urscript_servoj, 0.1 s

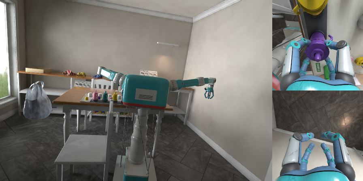R joints 67 98 -77 35 110 -93 -28, 306 -802 193, -1 1 -100, 95 -32 -1, 31, tips 0 -22 123, 22 0 123, 0 22 123, -22 0 123. L joints 85 68 -76 139 -88 81 137, 311 212 116, 0 0 -100, 66 75 0, 52, tips 0 31 123, 32 0 123, 0 -34 123, -34 0 122. Torso joints 357. Base. Camera -1401 133 509, 98 -3 -19, -1 -99 12
servoj([1.1731, 1.7124, -1.3390, 0.6164, 1.9170, -1.6168, -0.4879]) # right
rq_move(192) # right
set_thumb([0.000, -0.022, 0.123]) # right
set_index([0.022, 0.000, 0.123]) # right
set_middle([0.000, 0.022, 0.123]) # right
set_ring([-0.022, 0.000, 0.123]) # right
servoj([1.4778, 1.1939, -1.3300, 2.4324, -1.5347, 1.4223, 2.3919]) # left
rq_move(150) # left
set_thumb([0.000, 0.031, 0.123]) # left
set_index([0.032, 0.000, 0.123]) # left
set_middle([0.000, -0.034, 0.123]) # left
set_ring([-0.034, 0.000, 0.122]) # left
set_torso([0.357])
set_base([0.000, 0.000, 0.0000])

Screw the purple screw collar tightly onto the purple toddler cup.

servoj([1.4696, 1.1917, -1.3341, 2.4325, -1.5455, 1.4197, 2.3664]) # left
rq_move(180) # left
set_thumb([0.000, 0.000, 0.105]) # left
set_index([-0.011, 0.000, 0.095]) # left
set_middle([0.000, 0.010, 0.095]) # left
set_ring([0.010, 0.000, 0.095]) # left
